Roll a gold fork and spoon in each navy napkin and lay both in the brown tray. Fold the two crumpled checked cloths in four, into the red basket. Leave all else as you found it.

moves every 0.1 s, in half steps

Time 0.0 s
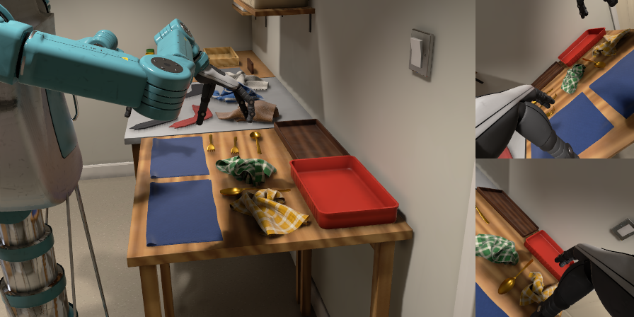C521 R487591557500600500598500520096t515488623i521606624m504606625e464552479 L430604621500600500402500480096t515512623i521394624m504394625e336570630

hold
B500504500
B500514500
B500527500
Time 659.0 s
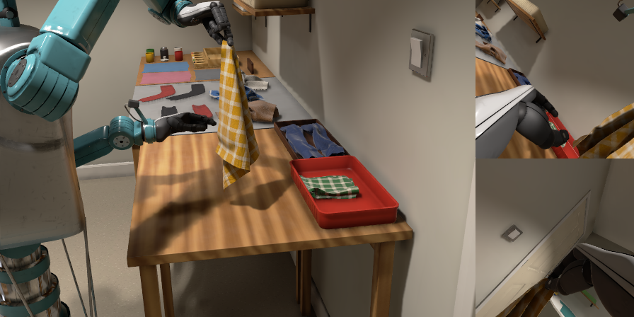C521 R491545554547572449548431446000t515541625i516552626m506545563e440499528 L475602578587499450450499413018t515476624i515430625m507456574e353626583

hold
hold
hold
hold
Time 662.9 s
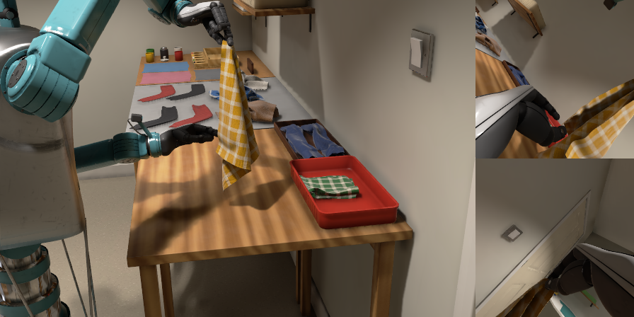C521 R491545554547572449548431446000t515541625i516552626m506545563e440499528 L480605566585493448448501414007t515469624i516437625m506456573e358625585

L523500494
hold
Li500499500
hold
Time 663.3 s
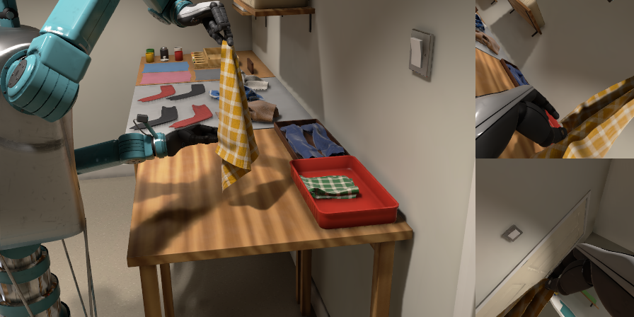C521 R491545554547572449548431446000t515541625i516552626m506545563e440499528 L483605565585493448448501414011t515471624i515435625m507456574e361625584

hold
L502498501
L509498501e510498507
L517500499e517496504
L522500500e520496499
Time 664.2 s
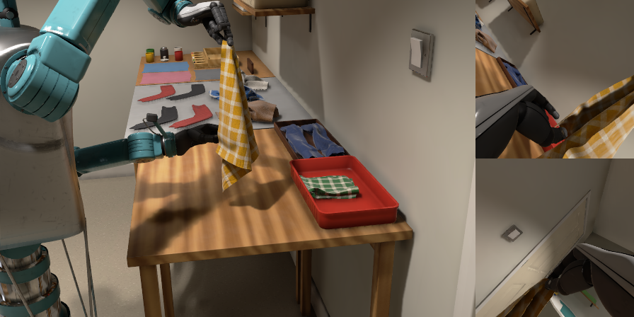C521 R491546554547572449548431446000t515541625i516552626m506545563e440499528 L489605566585493448448501415011t515471624i515435625m507456574e367623584

L519500500e519494508
Le511496505
L504500500
hold
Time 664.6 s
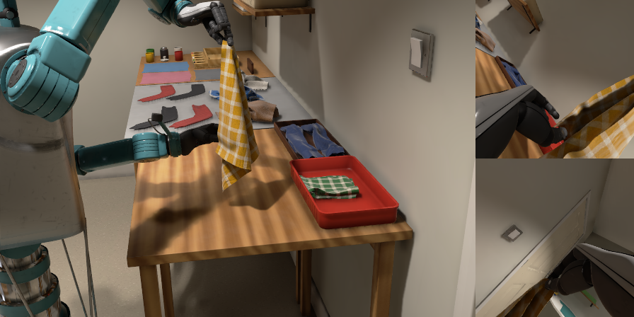C521 R491546554547572449548431446000t515541625i516552626m506545563e440499528 L492605566585493448448501414011t515471624i515435625m507456574e370623585

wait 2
Lt500495500i500504500
hold
Lt500495500
Lt500496500i500504500
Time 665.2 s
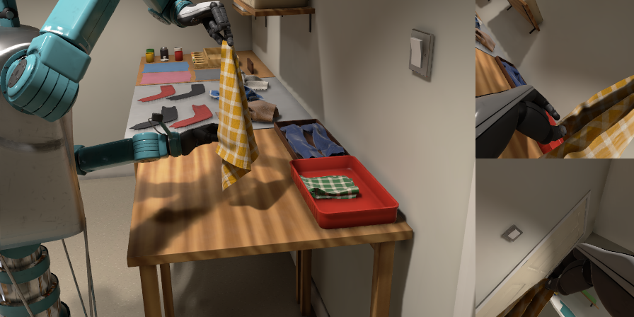C521 R491546554547572449548431446000t515541625i516552626m506545563e440499528 L492605566585493448448501414005t515467624i516439625m507456574e370623585

Lt500496500i500504500
Lt500496500
Lt500496500i500504500
Lt500496500i501504500
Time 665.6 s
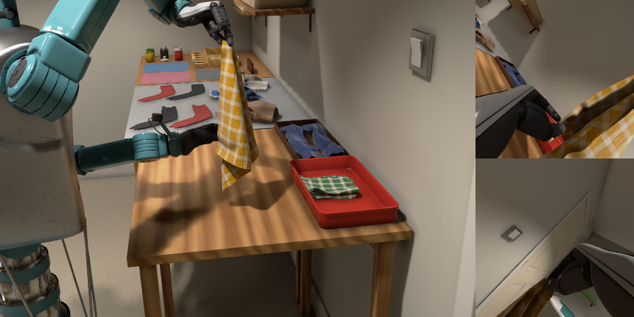C521 R491546554547572449548431446000t515541625i516552626m506545563e440499528 L492605566585493448448501414000t515463624i516443625m507456574e370623585

Lt500496500i501504500
Lt500496500i501505500
Lt500495500i500504500
Lt500494500i500505499
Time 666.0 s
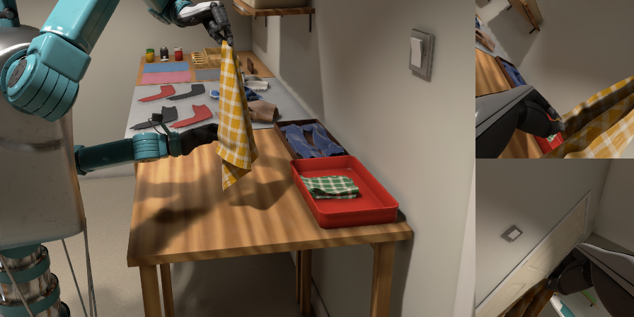C521 R491545554547572449548431446000t515541625i516552626m506545563e440499528 L492605566585493448448501414000t515460625i516446626m507456574e370623585

Lt500493499i501507498
Lt501495499i501505499
Lt501492497i502510497m500500499
Lt501488495i502514495m500500497
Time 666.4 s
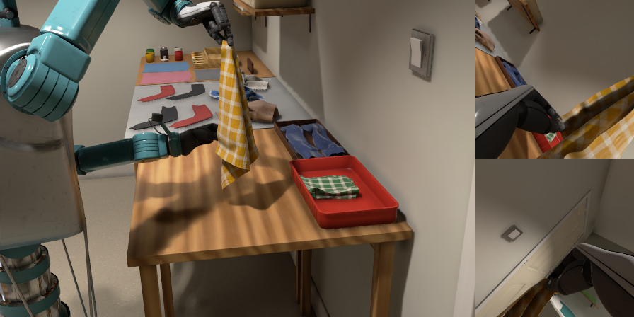C521 R491545554547572449548431446000t515541625i516552626m506545563e440499528 L492605566585493448448501414000t515460626i516445626m507456574e370623585

Lt501486495i502515495
Lm500500497
Lt501485495m500500497
Lm500500497
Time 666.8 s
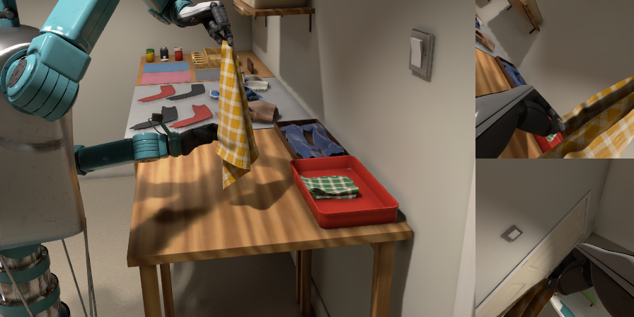C521 R491545554547572449548431446000t515541625i516552626m506545563e440499528 L492605566585493448448501414000t515461626i516447626m507456570e370623585

Lm500500497
Lm500500497
Lm500500497
Lm500500497
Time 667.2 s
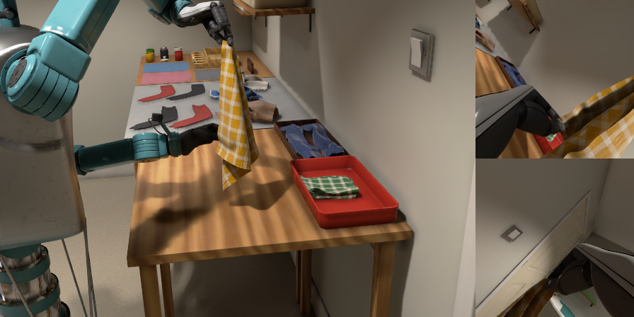C521 R491545554547572449548431446000t515541625i516552626m506545563e440499528 L492605566585493448448501414000t515461626i516447626m507456567e370623585

Lm500500497
hold
Lm500499498
hold
hold
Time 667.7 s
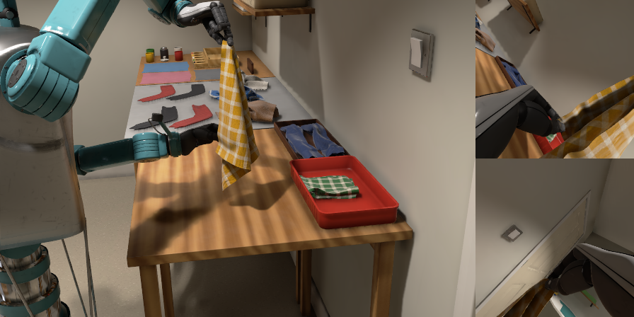C521 R491545554547572449548431446000t515541625i516552626m506545563e440499528 L492605566585493448448501414000t515461626i516447626m507455563e370623585

R500500500499488502500 L488492507504500505500
R498498499498478506500e513480468 L477486514511500509500
R496494500499474509500e526478460 L474484514511500512500
R498496499501474510500e530482457 L476486511511500512500
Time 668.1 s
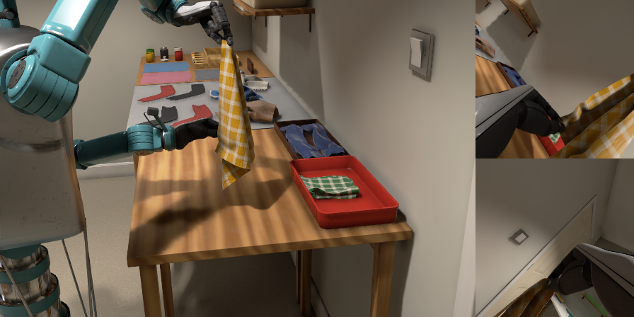C521 R491545554550574455558432454000t515541625i516552626m506545563e442496523 L488603568586501448448502414000t515461626i516447626m507455563e368622594

R501498498502476508500e532486459 L478486512513502513500
R501498498500476507500e533490460 L475490513513502513500
R500496500500474507500e533492460 L475488513513500513500
R501498498502474508500 L476488511513500513500
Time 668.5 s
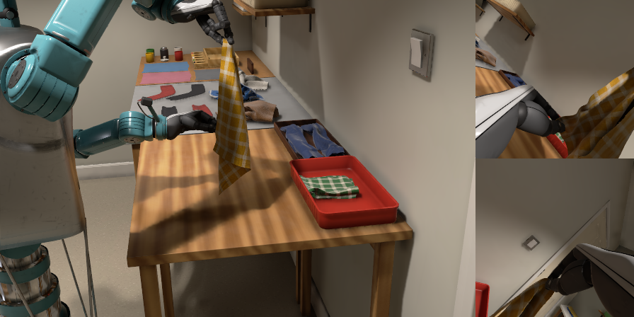C521 R491545554553577464568436464000t515541625i516552626m506545563e449494514 L483601570585513448448505415000t515461626i516447626m507455563e368619604

R502498497501476510500 L477488509513502513500
R504498498499476509500e522492459 L476486511511502512500
R504500498500474507500 L476488511511500512500
R505502496500474507500 L476488511513500513500
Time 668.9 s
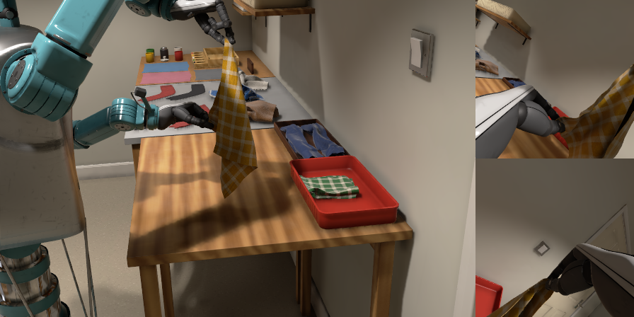C521 R492545554554580476578441480000t514541625i516552626m506545563e454492505 L478599573582527450446508416000t515461626i516447626m507455563e367616611

R505500496499476509500 L476486511513500513500e505482532
R507500497501476510500 L476484511511500512500e508482532
R507502497502474508500 L476486511511500512500
R508504495500474507500 L477486509513500513500
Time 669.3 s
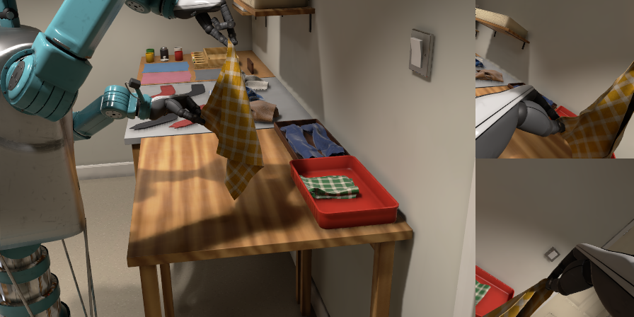C521 R493545554553584486584446495000t514541625i516552626m506545563e457491495 L472596575579539453446510417000t515461626i516447626m507455563e368613617

R509502497500474507500 L477484509513500513500
R509504497499474509500e531514449 L477484509511500512500
R509506497501476510500e538524448 L478482507511500512500
R512508496502476508500e535524449 L478482507513500513500
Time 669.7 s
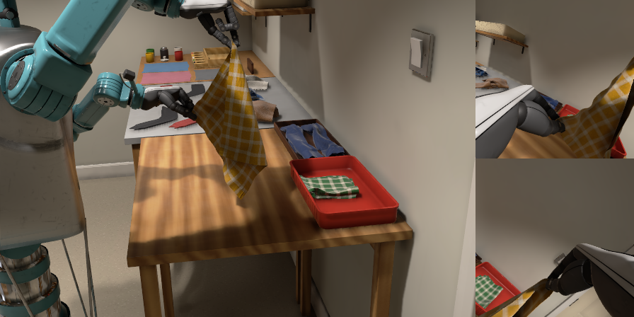C521 R495546553549587495587452512000t514541625i516552626m506545563e463493484 L467593577575550457445513418000t515461626i516447626m507455563e371610621

R512508496500474507500e528522449 L480482509513502513500
R510510495500474507500e531530449 L478482507513500513500
R511512498500474507500e534540451 L480482506510500514500
R514512497502474508500e529538452 L482482505510500514500
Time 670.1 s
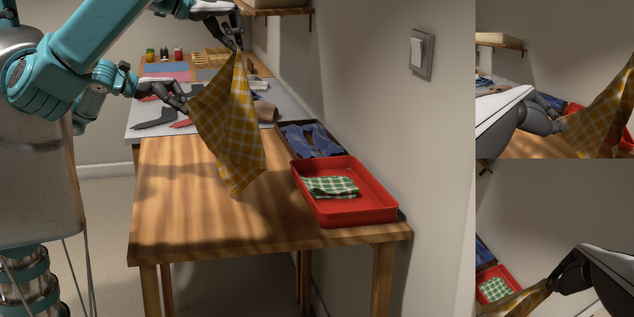C521 R497548553544590505585456528000t513541625i516552626m506545563e470500473 L462590579569561462443515419000t515461626i516447626m507455563e375606623

R512514496501474510500 L484480506513500513500
R509514497499476509500 L482480505513500513500
R511516498500476507500 L483482504513500513500
R513518499502474508500 L485482505513500513500
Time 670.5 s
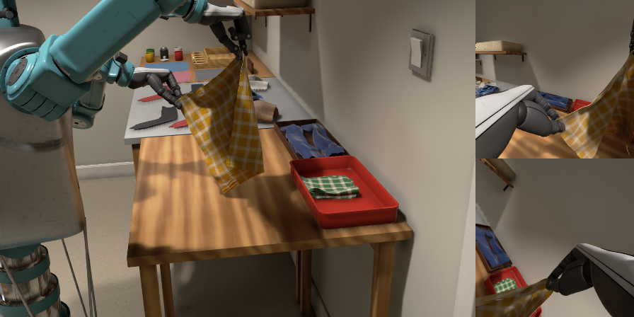C521 R499551553537592512581462544000t513541625i516552626m506545563e474506464 L458586581563571468441517421000t515461626i516447626m507455563e381601625

R513520499501474510500 L486482503511502512500
R510520499500474507500 L487482501511502512500
R509520501500474507500 L486482503513500513500
R510522499501474510500 L488482500513500513500e540458509
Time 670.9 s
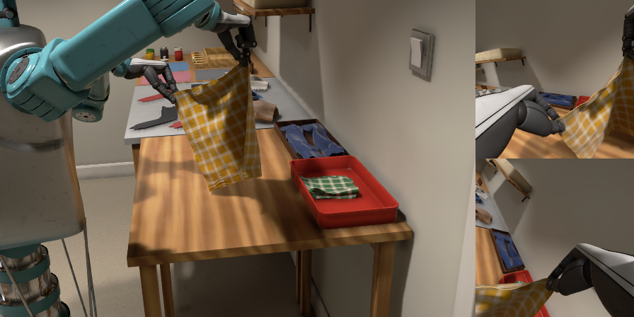C521 R501556553528594519573466559000t513541625i516552626m506545563e476514456 L455582582556579475439518423000t515461626i516447626m507455563e387596625

R510522499501476510500 L493480488512504510500e541400551
R508522503500476507500 L491484499513502513500e530344579
R507522504500474507500 L488488511511496517500e518362557
R505524503501474510500 L489488510509496515500e514410523
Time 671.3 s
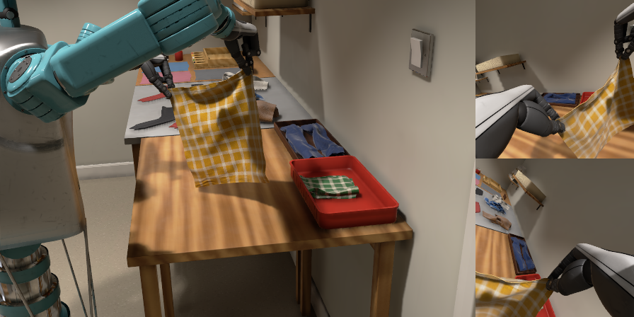C521 R503561554518596523563471572000t513541625i516552626m506545563e477520451 L452579582548586482437520424000t515461626i516447626m507455563e394571636

R503528502501474510500 L493488500510500514500e516430508
R505530503500474507500 L493488500513502513500e515428503
R503530507500474507500 L494488501513500513500e513432501
R499534509500476507500 L494488501513500513500e512438496
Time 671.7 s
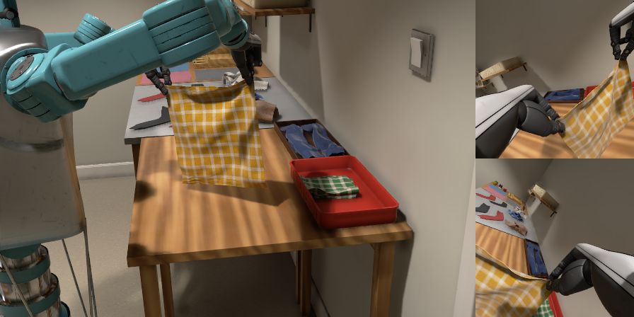C521 R503567555507596525549474583000t513541625i516552626m506545563e479524450 L450577583540591491436520426000t515461626i516447626m507455563e397556637

R497542512501484506500 L494488498512500515500e512444493
R496546514 L496488500511500512500e509452494
R495532508500498500500 Le504470493
L497498501501500503500
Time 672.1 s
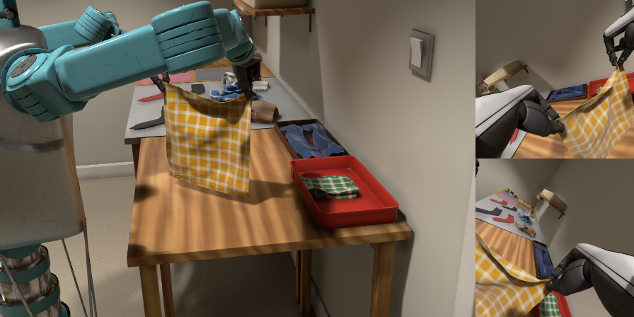C521 R502575557503597526544475587000t513541625i516552626m506545563e481527452 L449575583532595498434521428000t515461626i516447626m507455563e399546635

L498500499
hold
hold
hold
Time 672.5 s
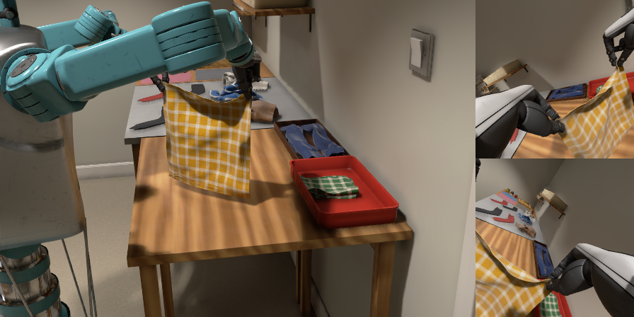C521 R502576557503596526543475587000t513541625i516552626m506545563e481527451 L449575583532595497434520427000t515461626i516447626m507455563e399546635

hold
hold
hold
R499500502
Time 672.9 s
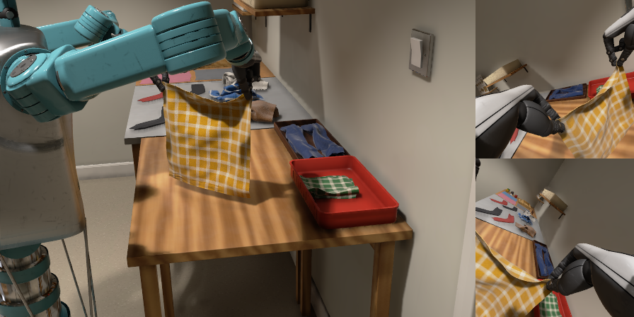C521 R502575557503596526543475587000t513541625i516552626m506545563e481527451 L449575583532595497434520428000t515461626i516447626m507455563e399546635

hold
hold
hold
hold
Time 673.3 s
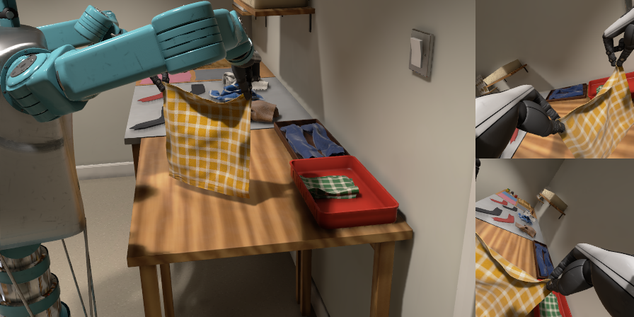C521 R502575557503596526543475587000t513541625i516552626m506545563e481527452 L449575583532595497434520428000t515461626i516447626m507455563e399546635

hold
R506512502499500502500 L498512506502502501500e491490506
R513522506 L497522512e483482511
R513526513 L501524517e481480511
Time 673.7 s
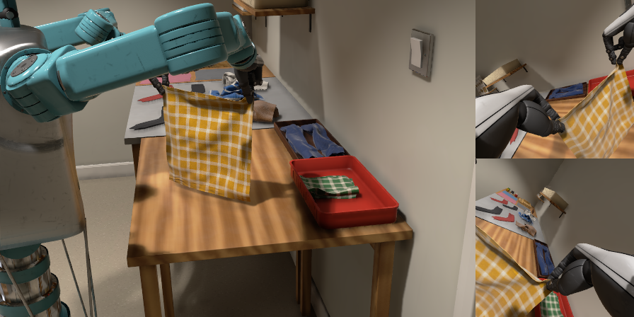C521 R504579558502597525544476587000t513541625i516552626m506545563e481528453 L449578584531595498433520428000t515461626i516447626m507455563e397544637

R510524518 L507524519e480480513
R509522520 L509522520e480480513
R510522518 L509522520e481480511
R511522519 L510522521
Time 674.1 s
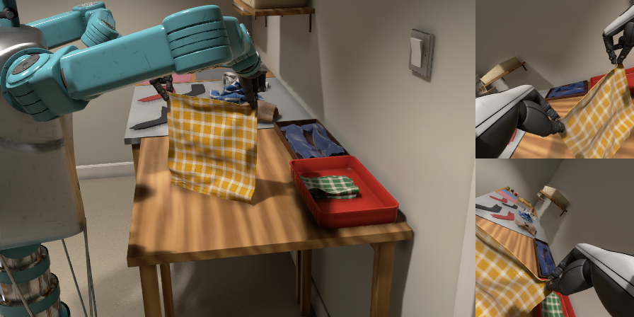C521 R506583562502597525544476587000t513541625i516552626m506545563e483529457 L451583589531595498433520428000t515461626i516447626m507455563e393540639

R510524521 L510522521
R509522523 L509522523
R509520523 L509522523
R510520521 L509522523
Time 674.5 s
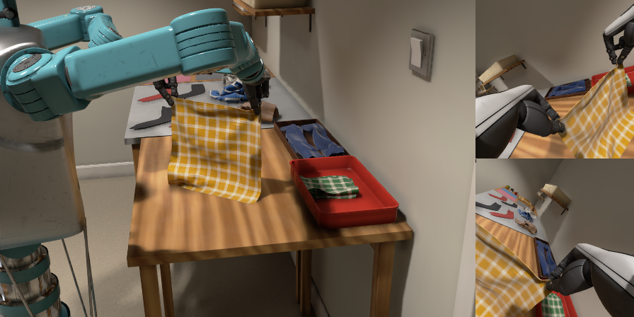C521 R508588567502597525544476587000t513541625i516552626m506545563e485531463 L453588593531595497433520428000t515461626i516447626m507455563e390543642

R510520521e505502525 L510520521
R510520521 L512520522
R512520522 L510520521
R512522522 L509520523
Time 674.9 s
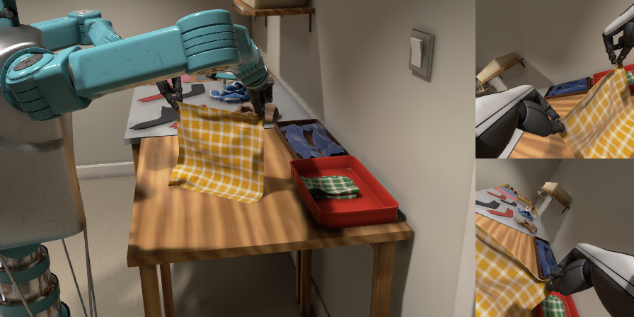C521 R510593572502597526544476587000t513541625i516552626m506545563e487532469 L455592598531595497433520428000t515461626i516447626m507455563e387546644

R510522521 L509520523
R510520521 L510522521
R510520521 L510522521501500498500
R510520521 L509522523
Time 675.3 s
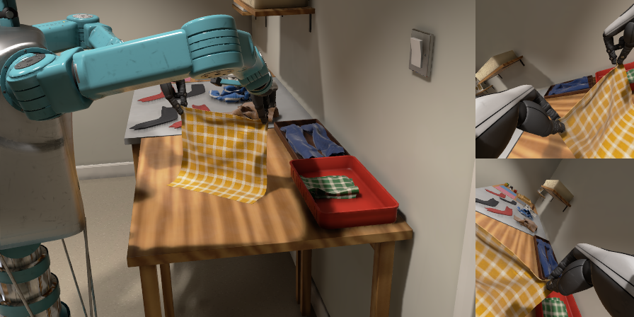C521 R512597576502597526544476587000t513541625i516552626m506545563e488535474 L457597603532595498433521428000t515461626i516447626m507455563e384549646

R510522521 L509522523
R510522521 L510520521
R510522521 L510520521
R510522521 L509522520
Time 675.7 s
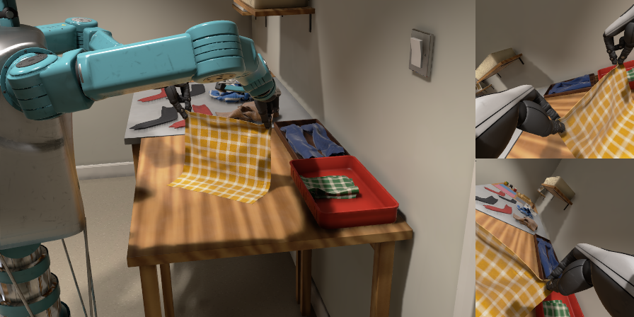C521 R514602581502597526544476587000t513541625i516552626m506545563e488538480 L460602607532595498433521428000t515461626i516447626m507455563e382552647

R510522521 L509524520
R510522521 L510522521
R510522521e499510531 L510522521
R511522519e499510528 L509522520
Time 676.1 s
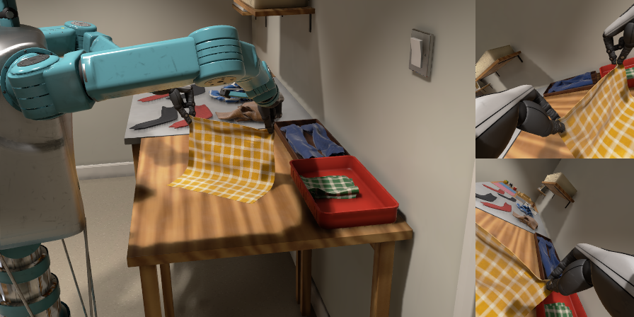C521 R517607585502597525544476587000t513541625i516552626m506545563e488541486 L462607612532595498433521428000t515461626i516447626m507455563e380554648

R509522520e499512528 L509522520
R510524518 L510524518
R510524518 L510524518
R510524518 L509524520
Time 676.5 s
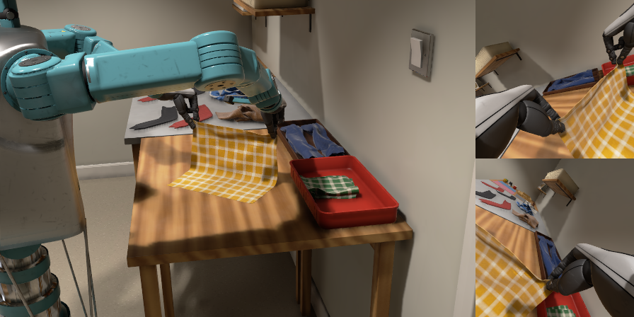C521 R519612589502597526544476587000t513541625i516552626m506545563e488544491 L464612616532595498433521428000t515461626i516447626m507455563e379557648

R510524518 L509524520
R510524518 L509524520
R508524517 L508522517
R505514510 L505514510
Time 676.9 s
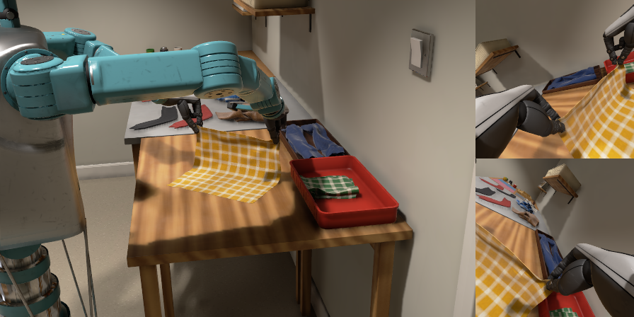C521 R520617593502597525544476587000t513541625i516552626m506545563e487549496 L465617620532595498433521428000t515461626i516447626m507455563e378560648

hold
R500500500
hold
hold
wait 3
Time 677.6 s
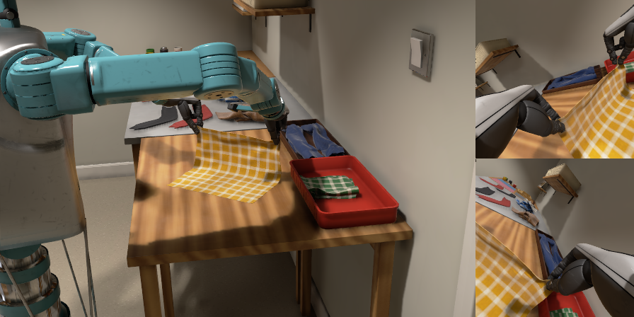C521 R520617593502597526544476587000t513541625i516552626m506545563e487550497 L466617620532595498433521428000t515461626i516447626m507455563e378560648

R495506490500504496500e502494489 L494504494506504499500
R484508480504504493500e506498473 L487508487511508498500
R476510478506504494500e508520458 L484510485514508497500
R479508477507506493500 L485508486515508495500
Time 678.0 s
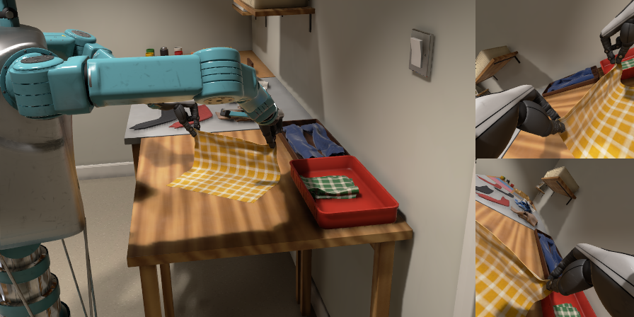C521 R517619589507596528545472585000t513541625i516552626m506545563e488551491 L463618618534594504430528434000t515461626i516447626m507455563e378561648

R484508477508506491500 L486510484513506494500e504508498
R488506478510504492500 L487508480510504492500e508508495
R487508475510502492500 L485510479510500492500
R487510475510500492500 L485510476508498491500
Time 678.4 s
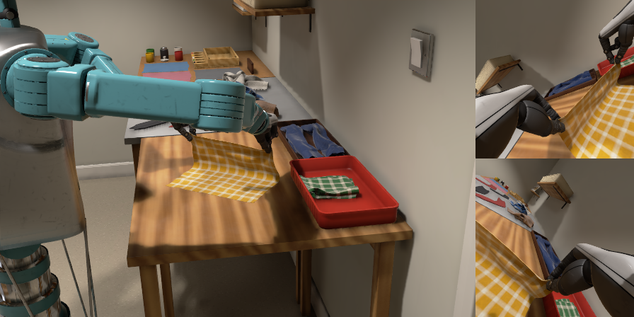C521 R514620585513593534546464581000t513541625i516552626m506545563e489562481 L461620614538592510431536438000t515461626i516447626m507455563e379563647

R487510475510500495500 L486510474508498491500
R487510475510500495500 L487510475508498491500
R487512475512500493500 L486512477507498490500
R487512475512500493500 L486512477507498490500
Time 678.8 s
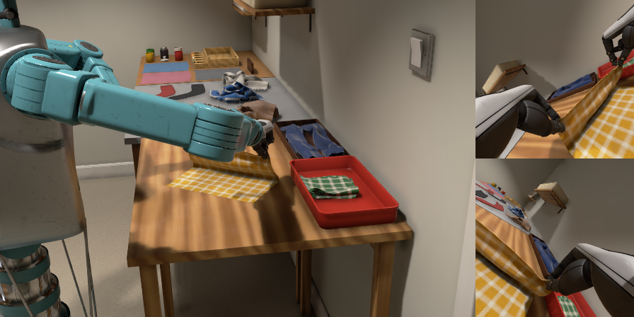C521 R512623580518589542544455578000t513541625i517552626m506545563e486571472 L457622609545588516435545439000t515461626i516447626m507455563e381569645

R486514477510500495500 L486514477508498491500
R488516478510500495500 L486516477508498491500
R488518478510502495500 L488516478508498491500e516522482
R488516478512502493500 L488516478505498492500
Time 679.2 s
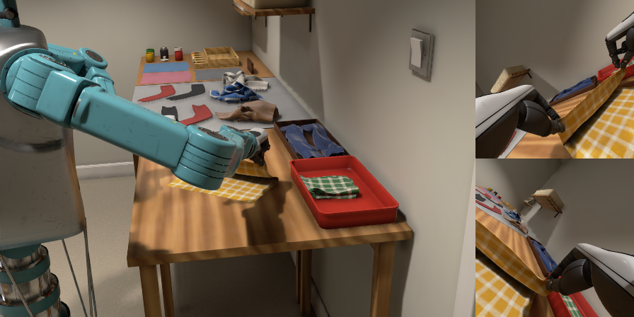C521 R509625576521585548543448574000t513541625i517552626m506545563e482579464 L455625605551584521439552441000t515461626i516447626m507455563e384575641

R488516478512500493500 L488516478505498492500
R488518478510500495500 L487518480508498491500
R490518479510500495500 L489518481508498491500
R490520479510500495500 L490520482505498492500e503534481
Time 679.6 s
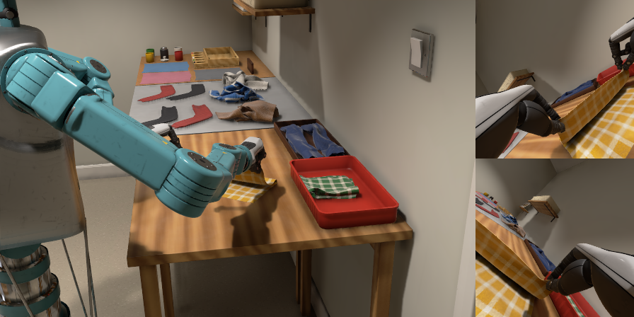C521 R507629570525579555540440569000t513541625i517552626m506545562e476588458 L453629600556578527444560443000t515461626i516447626m507455563e387581637

R490522482509500497500 L490520482504498493500e498538482
R489522483508500495500 L490520482506498494500e494538480
R489520483508500495500e468532484 L490520482506498494500e494536480
R492520483507502497500 L489520483504498493500e493532481
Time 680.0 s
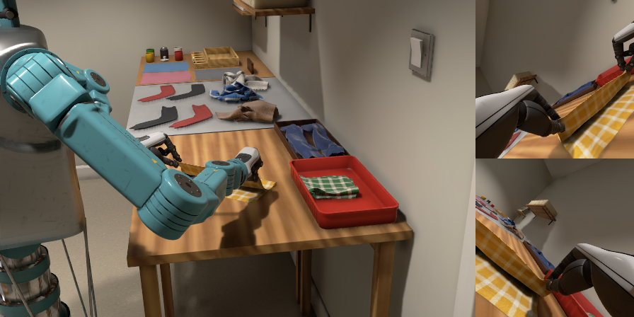C521 R505633567528575560538434565000t513541625i517552626m506545562e469596454 L451633596559575531448564444000t515461626i516447626m507455563e386589632

R495514490504502498500 L492514490
L499506497501500498500
hold
L500500500
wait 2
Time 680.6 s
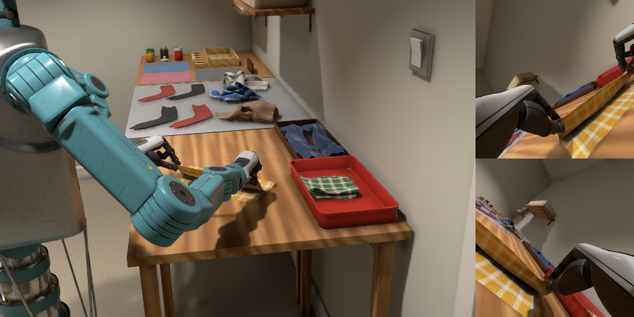C521 R504635566529574560538433564000t513541625i517552626m506545562e466599453 L450634595560573531449566445000t515461626i516447626m507455563e386591631

R498508496503500499500 L496506495501500498500
R495514490506500499500 L494514491502500497500e490522489
R492518487507498497500 L493516488503500495500e485528486
R493518488 L493516488503500495500e488526485
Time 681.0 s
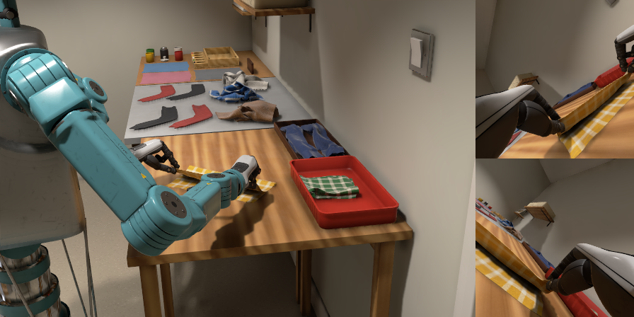C521 R503637564529572563537431562000t513541625i517552626m506545562e461603452 L449637594562572532450568446000t515461626i516447626m507455563e384595629

R494518487504500498500 L493516488503500495500e488524485
R494516487 L493516488e488524485
R494516487 L493516488e487522487
R495514490 L493514488e489518488
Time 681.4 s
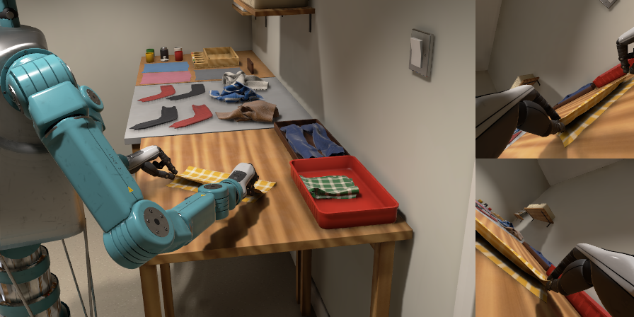C521 R502641562530571564536430561000t513541625i517552626m506545562e453609451 L448640591563570533452569447000t515461626i516447626m507455563e381600626

R497510493 L495508492e493512493
hold
hold
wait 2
R500498500t503512496 Lt501485495
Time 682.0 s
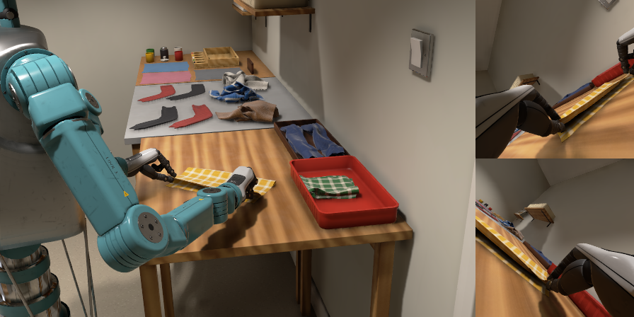C521 R502642561530571564536430561000t513541625i517552626m506545562e451610450 L447641590563570533452569447000t515461626i516447626m507455563e380601625

R500496500t503507497i501494497m500500503 L502498501t501491496i501507497m500500502e491506499
R502496501t503496499i500504500m500499506 L503496502t500501498i499495500m500501507e486508500
R501496503t502490500i498515501m500499510 L502496501t500508499i498487501m500500508e487508499
R501496503t502488500i498514500m500499509 L500496500t500508499i498486500e488508500
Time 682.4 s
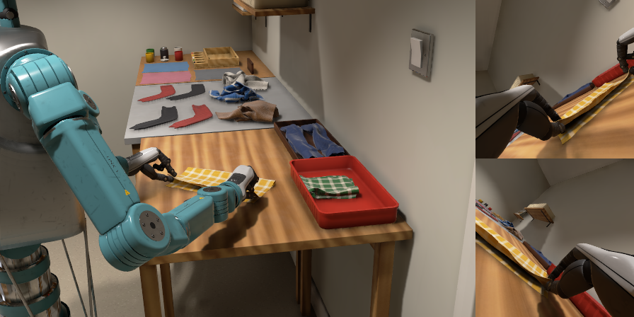C521 R502641561530571564536430561000t514538624i516555626m507544568e452609450 L448641590563570533452569447000t515463624i516446626m507456569e378603625

R501496503 L502496501i499487499m500500505e489506498
Rt501496500i500503499 L502498501i500495498m500501504e494504498
Rt500499500
Ri500499500
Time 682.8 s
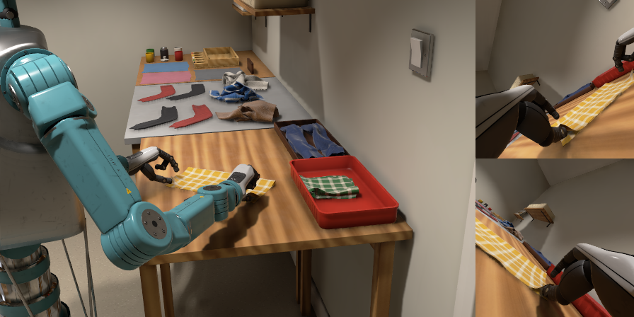C521 R502641561530571564536430561010t515529624i515565625m507543574e453609450 L448640590563570533452569447010t515471624i515435625m507456574e377604625

hold
hold
R495498492 L495498492
R493498486 L493498486e490512489
R493498481 L491498480e486518484
